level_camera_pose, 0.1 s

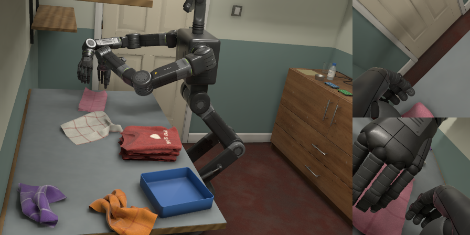R -410 717 2006, 2 97 -25, 10 -25 -96, 26, tips 16 29 123, 21 69 124, 4 71 125, -12 71 122, -27 73 109. L -301 716 1985, 0 100 -5, 8 -5 -100, 58, tips 15 -10 124, 21 -83 125, 4 -83 125, -12 -84 122, -28 -86 109. Base. Camera 784, 5 40 92, 99 -13 0
R398679751502597475510475404026t500500500i500500500m500500500r500500500l500500500 L425679746500600495508495400058t500500500i500500500m500500500r500500500l500500500 B500500500

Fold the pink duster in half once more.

R397681751503595468509468406028t499494502i500501501m500500501 L424682748500600493506493400058
